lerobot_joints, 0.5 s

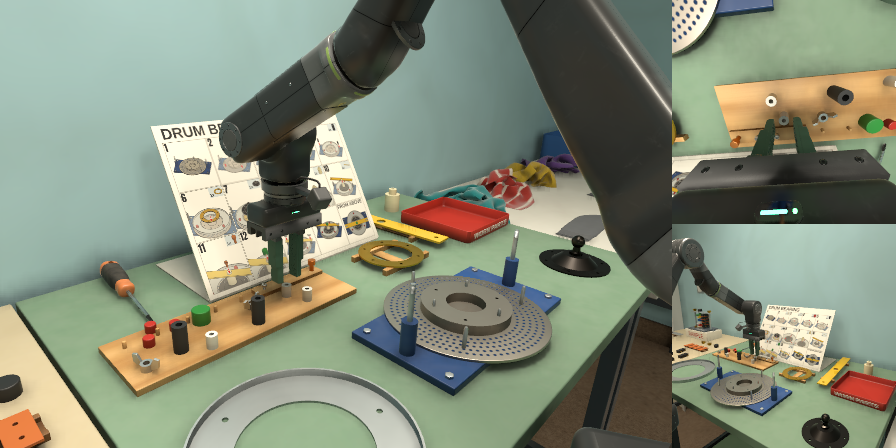R joints 24 51 69 0 60 6, 574 -297 904, 0 0 -100, 50 87 0, 26. Torso joints 464. Base. Camera 320 348 1239, 24 -91 -34, -96 -27 2
{"j1.pos": 23.6, "j2.pos": 51.1, "j3.pos": 69.2, "j4.pos": -0.3, "j5.pos": 59.7, "j6.pos": 6.3, "grip.pos": 23, "t1.pos": 464.4, "forward.pos": 0.0, "left.pos": 0.0, "turn_left.pos": 0.0}

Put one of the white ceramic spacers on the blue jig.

{"j1.pos": 23.7, "j2.pos": 51.9, "j3.pos": 69.4, "j4.pos": -0.3, "j5.pos": 58.8, "j6.pos": 6.3, "grip.pos": 23, "t1.pos": 464.4, "forward.pos": 0.1, "left.pos": 0.0, "turn_left.pos": 0.0}
